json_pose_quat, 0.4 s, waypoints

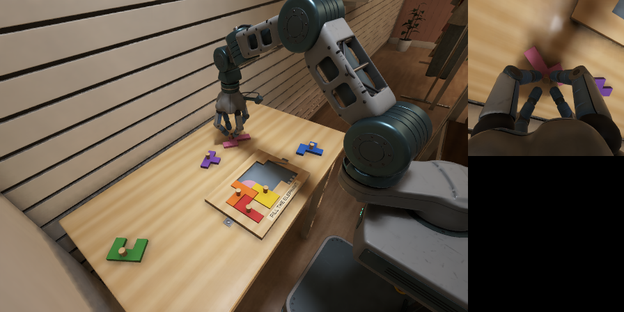R 666 24 811, 0 0 -100, 32 95 0, 29, tips 0 -24 157, 24 0 157, 0 24 157, -24 0 157. Camera 176 522 1302, 52 -53 -67, -74 -68 -3
{"arm": {"position": [0.666, 0.024, 0.811], "rotation": [0.000, 0.164, 0.986, -0.001], "gripper": 0.029, "thumb": [0.000, -0.024, 0.157], "index": [0.024, 0.000, 0.157], "middle": [0.000, 0.024, 0.157], "ring": [-0.024, 0.000, 0.157]}}

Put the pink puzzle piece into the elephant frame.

{"arm": {"position": [0.666, 0.024, 0.793], "rotation": [0.001, 0.167, 0.986, 0.001], "thumb": [0.000, -0.024, 0.156], "middle": [0.000, 0.024, 0.158], "ring": [-0.025, 0.000, 0.157]}}
